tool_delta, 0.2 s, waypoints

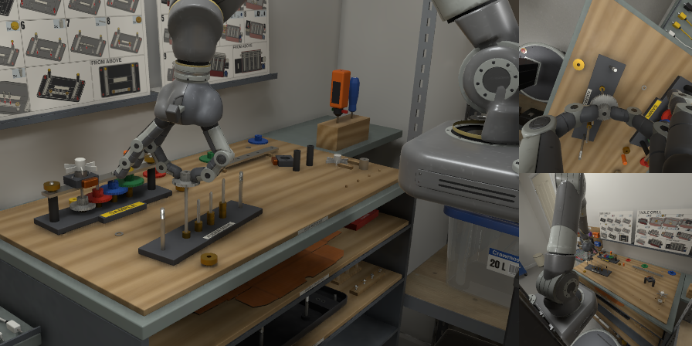R -119 354 1016, -7 100 1, -97 -7 24, 15, tips 0 -22 157, 30 108 169, 0 16 160, -30 109 169. Base. Camera 1375, 1 32 95, 100 -4 0

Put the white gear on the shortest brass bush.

R499500502500500500485t500501499i500500500m500497498r500500500 B500500500
